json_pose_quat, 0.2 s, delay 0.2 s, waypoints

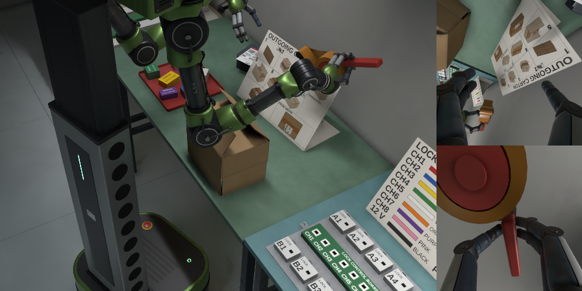R 606 -443 419, 100 4 1, -3 37 93, 15, tips 0 -16 144, 12 16 145, -12 17 146. L 614 -18 349, 11 -55 -83, 96 27 -5, 111, tips 0 65 145, 12 -64 147, -12 -64 147. Base. Camera -812 -1186 1513, 53 49 -69, 69 -72 1
{"right": {"position": [0.606, -0.443, 0.419], "rotation": [0.580, 0.382, 0.590, 0.411], "gripper": 0.015, "thumb": [0.000, -0.016, 0.144], "index": [0.012, 0.016, 0.145], "middle": [-0.012, 0.017, 0.146]}, "left": {"position": [0.614, -0.018, 0.349], "rotation": [0.218, 0.573, 0.765, -0.198], "gripper": 0.111, "thumb": [0.000, 0.065, 0.145], "index": [0.012, -0.064, 0.147], "middle": [-0.012, -0.064, 0.147]}, "base": [0.000, 0.000, 0.000]}

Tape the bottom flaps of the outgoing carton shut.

{"right": {"position": [0.605, -0.443, 0.425], "rotation": [0.596, 0.348, 0.615, 0.381], "gripper": 0.001, "thumb": [0.000, 0.012, 0.129], "index": [0.012, -0.007, 0.134], "middle": [-0.012, -0.009, 0.134]}, "left": {"position": [0.613, -0.018, 0.350], "rotation": [0.216, 0.572, 0.766, -0.199], "gripper": 0.112, "thumb": [0.000, 0.065, 0.146]}}
